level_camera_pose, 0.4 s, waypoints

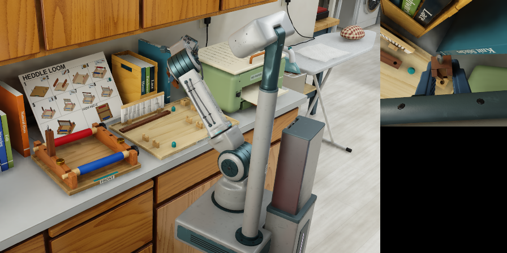R -44 848 2050, -30 83 46, 12 -45 88, 21. Base. Camera 1017, 2 47 88, 100 -5 0
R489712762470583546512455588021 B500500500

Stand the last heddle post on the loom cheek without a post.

R474707745486587547437456563000 B500500499
